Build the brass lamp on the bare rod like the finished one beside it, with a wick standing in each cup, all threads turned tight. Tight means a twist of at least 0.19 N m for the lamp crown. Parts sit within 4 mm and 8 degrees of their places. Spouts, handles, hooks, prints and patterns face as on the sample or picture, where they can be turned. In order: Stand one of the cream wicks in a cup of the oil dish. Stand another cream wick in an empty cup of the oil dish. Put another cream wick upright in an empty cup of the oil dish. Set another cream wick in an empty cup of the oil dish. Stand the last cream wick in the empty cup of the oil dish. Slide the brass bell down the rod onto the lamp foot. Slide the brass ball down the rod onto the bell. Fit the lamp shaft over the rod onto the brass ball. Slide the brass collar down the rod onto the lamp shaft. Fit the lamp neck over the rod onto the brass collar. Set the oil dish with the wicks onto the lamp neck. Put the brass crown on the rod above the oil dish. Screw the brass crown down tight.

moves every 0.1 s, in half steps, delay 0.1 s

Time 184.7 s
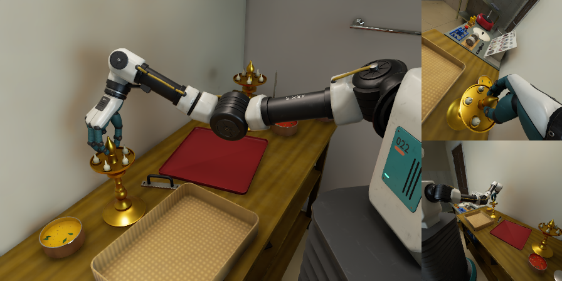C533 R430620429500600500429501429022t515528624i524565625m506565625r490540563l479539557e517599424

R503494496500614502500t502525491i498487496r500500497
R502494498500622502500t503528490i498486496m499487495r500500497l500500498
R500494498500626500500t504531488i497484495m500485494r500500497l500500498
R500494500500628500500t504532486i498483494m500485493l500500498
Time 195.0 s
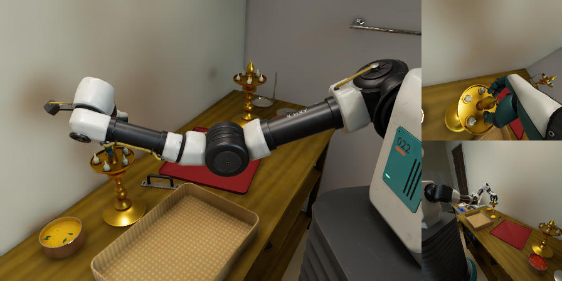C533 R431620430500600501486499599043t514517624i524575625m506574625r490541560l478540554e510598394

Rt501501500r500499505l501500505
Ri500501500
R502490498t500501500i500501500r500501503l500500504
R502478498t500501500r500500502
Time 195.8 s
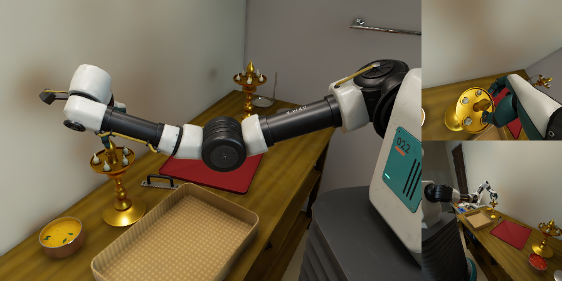C533 R431611429500600501486499599042t515518624i524575626m506575625r490540566l478539560e508594393

R541432583
R543448593
R537464578
R527474554
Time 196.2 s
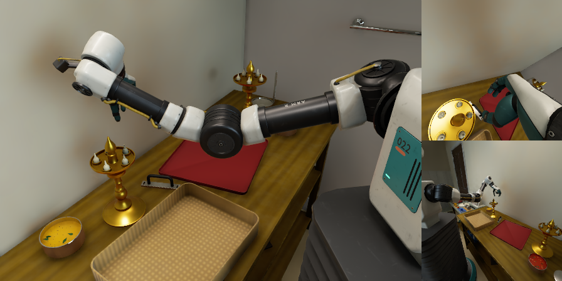C533 R438598446500600501486499599042t515518624i524575626m506575625r490540566l478539560e508591404

R516484529500500500500
R509490509
hold
hold
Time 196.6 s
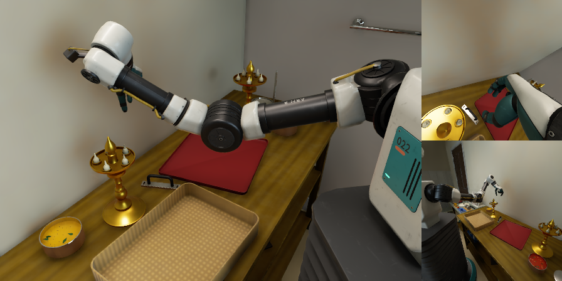C533 R440597450500600500486500599042t515518624i524575626m506575625r490540566l478539560e509591407

hold
hold
hold
R500496498
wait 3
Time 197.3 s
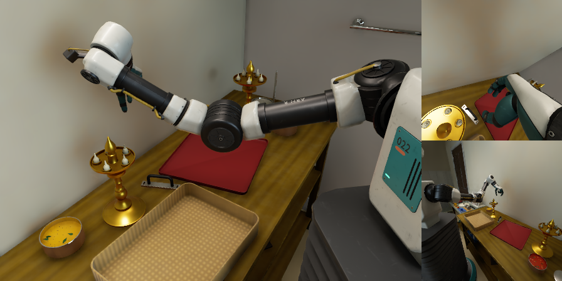C533 R439597450500600500486500599042t515518624i524575626m506575625r490540566l478539560e508591407

hold
hold
hold
hold
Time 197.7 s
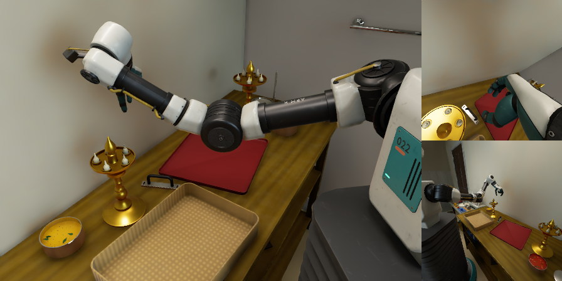C533 R439597450500600500486500599042t515518624i524575626m506575625r490540566l478539560e508591407

hold
hold
hold
hold
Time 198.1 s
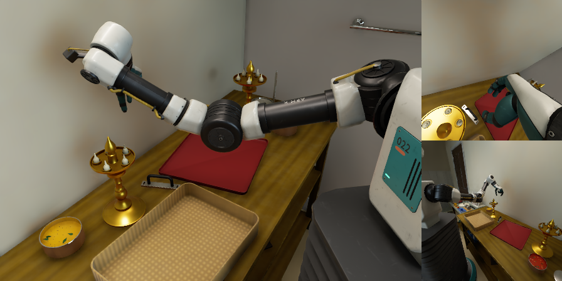C533 R439597450500600500486500599042t515518624i524575626m506575625r490540566l478539560e508591407

done
